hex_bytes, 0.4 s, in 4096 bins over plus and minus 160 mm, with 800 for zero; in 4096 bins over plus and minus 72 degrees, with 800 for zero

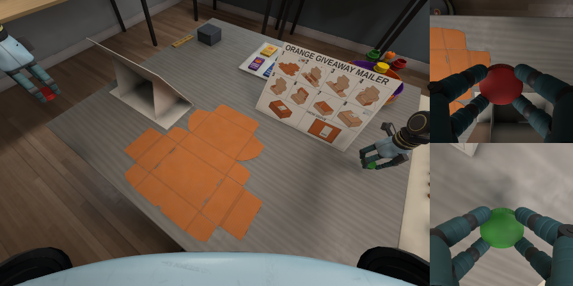R 568 592 299, 0 100 1, 100 0 -9, 22, tips 20 -18 129, 19 21 130, -19 22 130, -19 -20 130. L -446 325 371, -1 100 -1, -82 0 58, 26, tips 19 20 130, 19 -21 130, -19 -21 130, -19 20 130. Base. Head 0 57. Camera 659, 0 84 54, 100 0 0

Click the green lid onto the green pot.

8182EC5C4800800800EF0800800800800800800800800800800800800800800800800800800E8280080080080D800800800800800800800800800800800800800
